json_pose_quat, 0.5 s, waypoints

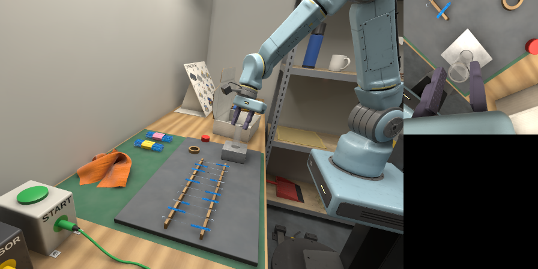R 495 87 138, 18 31 -93, 86 -50 0, 36. Base. Camera 457 776 364, 20 -90 -39, -96 -25 10
{"arm": {"position": [0.495, 0.087, 0.138], "rotation": [0.090, -0.852, -0.491, -0.160], "gripper": 0.036}, "base": [0.000, 0.000, 0.000]}

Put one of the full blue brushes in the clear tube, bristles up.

{"arm": {"position": [0.495, 0.086, 0.181]}}
